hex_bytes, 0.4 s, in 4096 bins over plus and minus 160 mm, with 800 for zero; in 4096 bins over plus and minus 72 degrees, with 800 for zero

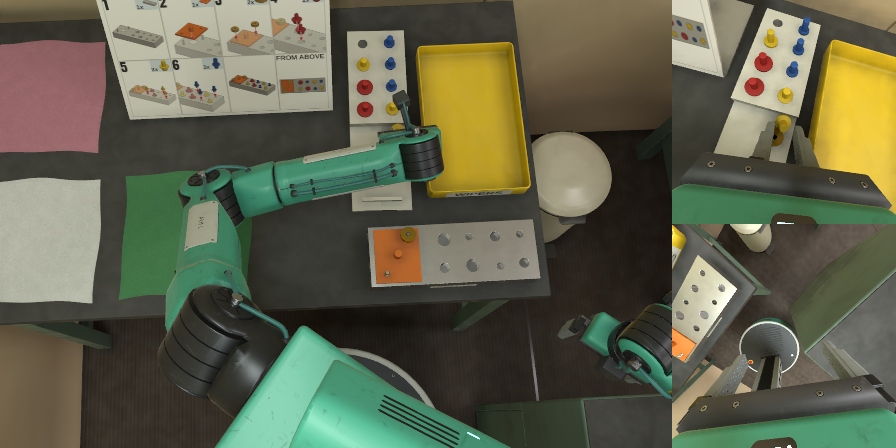R 413 1127 92, 0 100 0, 82 0 -57, 110. L 131 1316 539, -7 84 54, 99 0 14, 28. Base. Camera 2221, 0 97 26, 100 0 0

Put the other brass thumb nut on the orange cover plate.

8008008008008008000007ED7FE8CA8108147E3BF8800800800
